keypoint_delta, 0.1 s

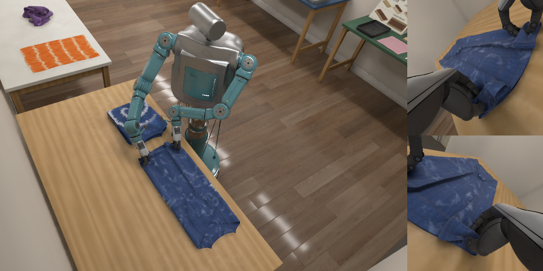R -176 1488 1095, 0 100 0, 56 0 -83, 18, tips 16 35 121, 21 65 124, 4 69 124. L 0 1488 1219, 0 100 0, -30 0 95, 19, tips 16 -34 122, 21 -67 124, 4 -70 124. Base. Camera 1504, 9 75 66, 99 -12 0

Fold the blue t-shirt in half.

R501502499494500511506500492t499490503i500505502m500501501 L501502499499500506501500497t499503502i500502501m500500500 B500500500
